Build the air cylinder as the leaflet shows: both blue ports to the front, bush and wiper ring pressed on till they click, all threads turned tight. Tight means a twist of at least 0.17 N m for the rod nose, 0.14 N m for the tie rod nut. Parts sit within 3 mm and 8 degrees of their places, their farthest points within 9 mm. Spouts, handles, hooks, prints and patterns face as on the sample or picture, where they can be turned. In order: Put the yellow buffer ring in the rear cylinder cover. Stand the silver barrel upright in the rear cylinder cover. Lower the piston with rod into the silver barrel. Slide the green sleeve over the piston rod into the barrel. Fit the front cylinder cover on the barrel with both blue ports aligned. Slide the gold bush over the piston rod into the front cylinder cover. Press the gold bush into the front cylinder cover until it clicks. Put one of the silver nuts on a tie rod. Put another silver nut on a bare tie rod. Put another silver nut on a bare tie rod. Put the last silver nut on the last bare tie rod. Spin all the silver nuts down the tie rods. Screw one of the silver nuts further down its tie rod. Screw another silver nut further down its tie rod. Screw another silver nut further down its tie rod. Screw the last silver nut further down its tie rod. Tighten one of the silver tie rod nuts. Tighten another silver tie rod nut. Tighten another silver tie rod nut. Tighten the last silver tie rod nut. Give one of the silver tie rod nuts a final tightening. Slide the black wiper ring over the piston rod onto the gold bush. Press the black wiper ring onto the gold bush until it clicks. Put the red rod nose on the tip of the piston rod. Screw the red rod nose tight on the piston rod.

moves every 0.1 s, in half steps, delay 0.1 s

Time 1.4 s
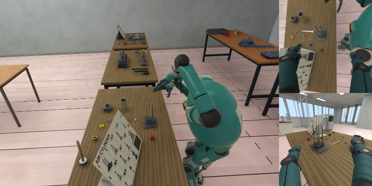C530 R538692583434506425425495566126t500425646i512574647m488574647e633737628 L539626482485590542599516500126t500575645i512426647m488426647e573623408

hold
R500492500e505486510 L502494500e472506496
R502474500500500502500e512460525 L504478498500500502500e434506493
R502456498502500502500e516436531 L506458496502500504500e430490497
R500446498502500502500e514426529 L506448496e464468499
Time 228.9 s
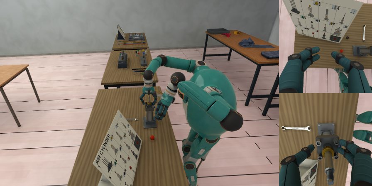C530 R509683528501600500600499504060t500462645i512541647m488538646e538624597 L517645445458591499499500600030t500524646i512477647m488477647e593623400

R507500439m500494500
R521502479m500498500
R524504531
R509502576
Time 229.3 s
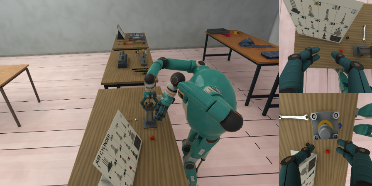C530 R512683517500600500600500504058t500462645i512538647m488537647e539624589 L517646444458591500499500600030t500524646i512477647m488477647e593623400

R500500601
R500502613t500506500
R491498589t500502500
R481498555t500506500
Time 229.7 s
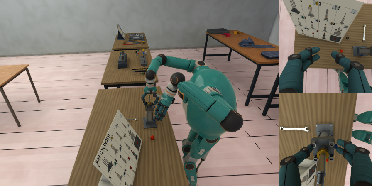C530 R512683535499600499600501504063t500457646i512537647m488537647e539624605 L517646445458591500499500600030t500524646i512477647m488477647e593623400

R477496501t500502500
R486500452
R497500422
R502498408
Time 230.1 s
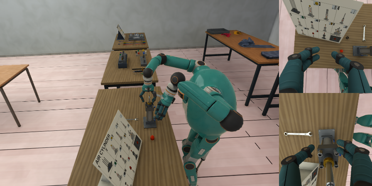C530 R508683538501600501600499504060t500462646i512537647m488541647e539624605 L517645445458591500499500600030t500524646i512477647m488477647e593623400

R501500410
R500500414m500499500
R507500437m500494500
R522502478i500493499m500498500
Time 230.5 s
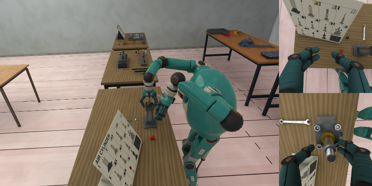C530 R509683519501600501600499504062t500462646i512543647m488538647e539625587 L517645445458591499499500600030t500524646i512477647m488477647e593623400

R521502532
R509502578i500499500
R502500601
R501502609
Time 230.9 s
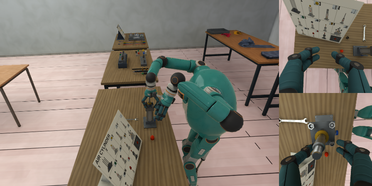C530 R512683523500600500600500504062t500458646i512537646m488537647e538624594 L517646444458591500499500600030t500524646i512477647m488477647e593623400

R491498587
R479500559
R476496503
R486498452
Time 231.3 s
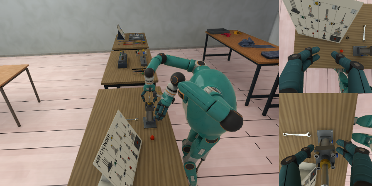C530 R510683542500600500600500504058t500462646i512537647m488537647e540624610 L517645445458591500499500600030t500524646i512477647m488477647e593623400

R498500420
R502498408
R501500410
R500500414m500499500
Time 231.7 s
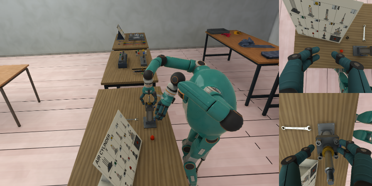C530 R509682526501600501600499504061t500462646i512539647m488541647e538625592 L517645445458591500499500600030t500524646i512477647m488477647e593623400

R507500437
R520502475
R522504530
R511502579
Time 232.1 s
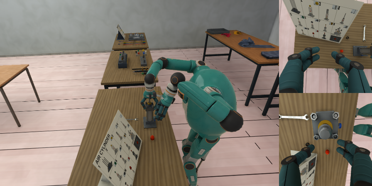C530 R511683516501600500600499504058t500462646i512538647m488537647e539625585 L517646444458591500499500600030t500524646i512477647m488477647e593623400

R501500603
R500502613
R499500584
R503502545
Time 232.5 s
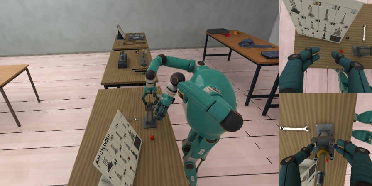C530 R512683534499600499600501504063t500457646i512537647m488537647e539624605 L517646445458591500499500600030t500524646i512477647m488477647e593623400

hold
hold
hold
hold
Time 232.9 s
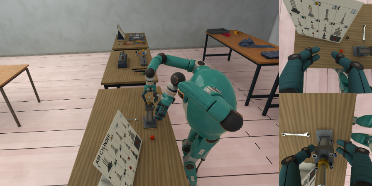C530 R512683540500600500600500504058t500462646i512537647m488537647e540624610 L517646444458591500499500600030t500524646i512477647m488477647e593623400

R485498508
R472498508
R479498474
R495500436
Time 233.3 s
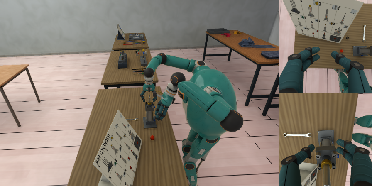C530 R509683541500600500600500503058t500462646i512537647m488537647e540625609 L517646445458591500499500600030t500524646i512477647m488477647e593623400

R502498415499500502500
R500498412
R499500411
R502500421
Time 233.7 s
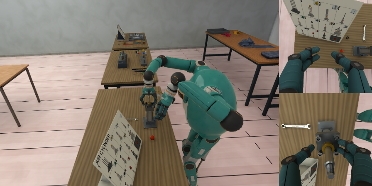C530 R509683526501600501600499504061t500462646i512539647m488542647e538625594 L517645445458591500499500600030t500524646i512477647m488477647e593623400

R516502457
R524502503i500495499
R518502556
R505500592i500499500
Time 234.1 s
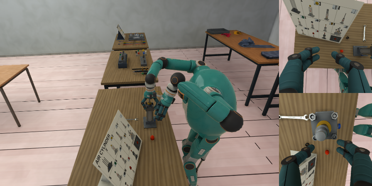C530 R512683517500600500600500504058t500462646i512537647m488537647e539625587 L517646444458591500499500600030t500524646i512477647m488477647e593623400

R499500611t500501500i500501500
R498500606
R484498570
R474498530
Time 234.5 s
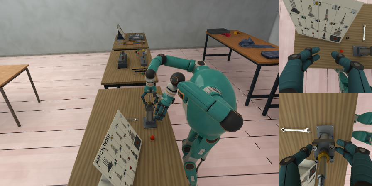C530 R512683537499600500600501504061t500459646i512537646m488537647e539624607 L517646445458591500499500600030t500524646i512477647m488477647e593623400

R481498475
R494502433
R502500415
R500498412
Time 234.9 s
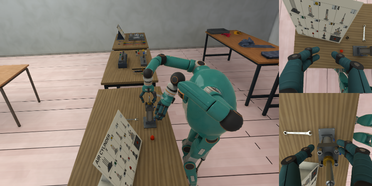C530 R509683535500600500600500504061t500462646i512537646m488542647e539625603 L517645445458591499499500600030t500524646i512477647m488477647e593623400

R501498410i500494500
R503500419
R513502458
R523502507
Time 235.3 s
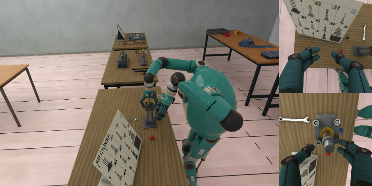C530 R509683517500600500600500504060t500462646i512541647m488538647e539625586 L517646445458591499499500600030t500524646i512477647m488477647e593623400

R517502558
R505500592
R499500609
R497500602
